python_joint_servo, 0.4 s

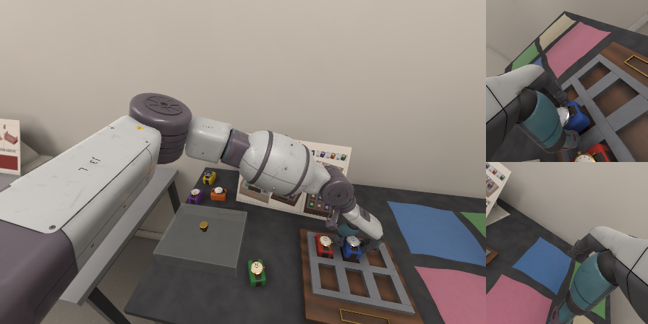R joints 13 146 -40 110 25 19 106, 538 -634 1178, 0 0 -100, 100 0 0, 119, tips 21 -13 152, 30 130 154, 6 130 155. L joints 112 9 -113 92 97 -30 -18, 602 -264 917, 9 -1 -100, 9 100 0, 41, tips 22 -25 153, 30 -87 155, 6 -86 154. Torso joints 500. Base. Head 10 35. Camera 189 15 1486, 81 14 -57, 17 -98 0
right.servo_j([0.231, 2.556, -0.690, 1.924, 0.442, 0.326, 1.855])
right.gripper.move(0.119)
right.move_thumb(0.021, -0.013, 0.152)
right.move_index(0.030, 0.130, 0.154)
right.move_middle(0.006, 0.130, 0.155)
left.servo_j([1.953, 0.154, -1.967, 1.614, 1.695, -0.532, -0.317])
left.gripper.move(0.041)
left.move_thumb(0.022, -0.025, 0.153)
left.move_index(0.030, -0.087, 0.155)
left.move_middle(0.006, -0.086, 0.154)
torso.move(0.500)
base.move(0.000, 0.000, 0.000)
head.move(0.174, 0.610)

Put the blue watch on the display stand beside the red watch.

left.servo_j([1.935, 0.146, -1.965, 1.598, 1.695, -0.533, -0.336])
left.gripper.move(0.026)
left.move_thumb(0.023, -0.037, 0.152)
left.move_index(0.029, -0.078, 0.153)
left.move_middle(0.006, -0.082, 0.153)
